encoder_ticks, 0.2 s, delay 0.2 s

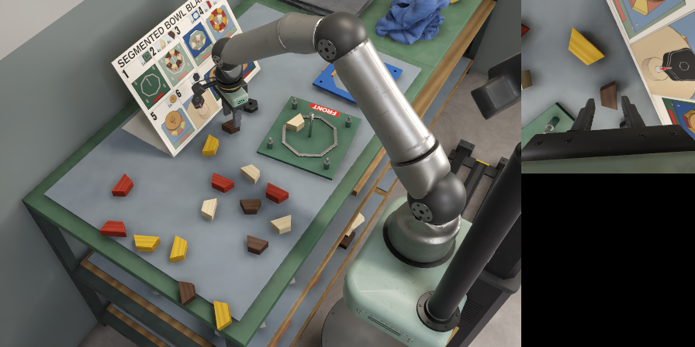R joints 10 43 4 87 -3 51 109, 622 -76 61, 0 0 -100, 91 -41 0, 44. Torso joints 496. Camera -18 739 1162, 34 -50 -80, -84 -55 -1
2163,2532,2093,3033,2009,2630,3292,44,496

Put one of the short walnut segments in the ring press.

2163,2541,2091,3039,2010,2613,3291,44,496
